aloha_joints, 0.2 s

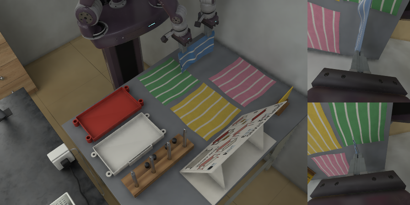R joints -51 25 36 88 14 26 -58, 304 150 192, -2 15 -99, -99 -11 0, 2. L joints 25 36 -8 148 99 -7 -27, 284 324 194, -2 13 -99, -99 -12 1, 2. Torso joints 790. Base. Camera 1123 -463 1122, -54 27 -80, 54 84 -8
[0.437, 0.631, -0.131, 2.583, 1.721, -0.130, -0.475, 0.02, -0.892, 0.433, 0.620, 1.538, 0.249, 0.456, -1.005, 0.02, 0.790, 0.000, 0.000, 0.000]

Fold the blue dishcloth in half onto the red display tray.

[0.434, 0.639, -0.139, 2.580, 1.755, -0.133, -0.499, 0.00, -0.895, 0.440, 0.615, 1.535, 0.233, 0.460, -0.988, 0.00, 0.790, 0.000, 0.000, 0.000]
